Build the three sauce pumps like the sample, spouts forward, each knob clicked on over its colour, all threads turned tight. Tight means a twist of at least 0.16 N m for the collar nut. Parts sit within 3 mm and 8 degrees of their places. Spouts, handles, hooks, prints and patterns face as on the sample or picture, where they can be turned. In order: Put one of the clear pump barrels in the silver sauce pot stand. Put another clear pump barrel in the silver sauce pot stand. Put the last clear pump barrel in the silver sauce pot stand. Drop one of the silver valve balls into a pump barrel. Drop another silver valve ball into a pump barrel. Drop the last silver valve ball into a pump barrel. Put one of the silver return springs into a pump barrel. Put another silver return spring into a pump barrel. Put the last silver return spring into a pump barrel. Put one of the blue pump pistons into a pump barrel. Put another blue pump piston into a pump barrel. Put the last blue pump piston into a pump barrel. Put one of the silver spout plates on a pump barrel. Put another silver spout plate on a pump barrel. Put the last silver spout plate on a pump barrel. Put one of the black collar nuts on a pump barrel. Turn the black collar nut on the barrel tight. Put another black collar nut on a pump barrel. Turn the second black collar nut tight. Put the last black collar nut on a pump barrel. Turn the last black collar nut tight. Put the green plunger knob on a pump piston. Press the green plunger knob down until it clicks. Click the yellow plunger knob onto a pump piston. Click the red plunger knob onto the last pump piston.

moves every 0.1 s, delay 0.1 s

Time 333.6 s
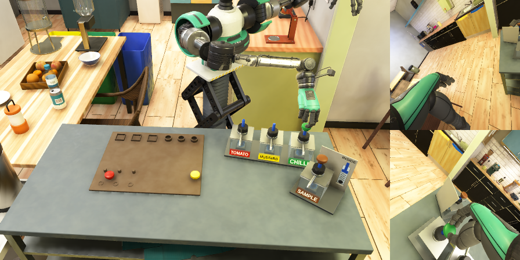C539 R609696500499600500509500400016t515530625i524560626m506562625r490540566l479539560e522637526 L669630623500600500435500576096t515512623i521394624m504394625r487393622l472396602e639639702

R500501500t500505500i500493500m500495500
R499502500t500505500i500494499m500495500
R499504500t500505500m500495500
R499507500t500506500m500495500
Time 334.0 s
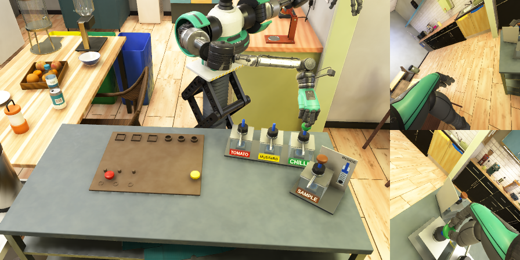C539 R609696500499600500509500400004t515535625i524553626m506556625r490540566l479539560e522637526 L669630623500600500435500576096t515512623i521394624m504394625r487393622l472396602e639639702

R500509500t500507499m500496500
R500511500t500504499m500499500
R499514500t501512496i498493498m500496498r500500498l500500499
R499516499t503519493i497490496m499493496r500500497l501500497
